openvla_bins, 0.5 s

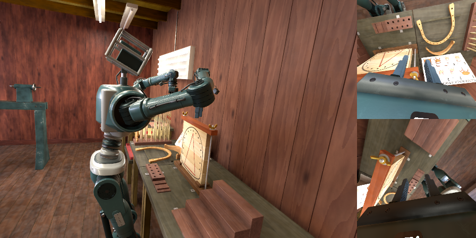R 105 -20 1012, -8 98 19, -41 15 -90, 43. L -55 -118 1431, -9 98 20, 2 -20 98, 43. Base. Camera 653, 8 -98 -19

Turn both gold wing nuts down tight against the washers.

done
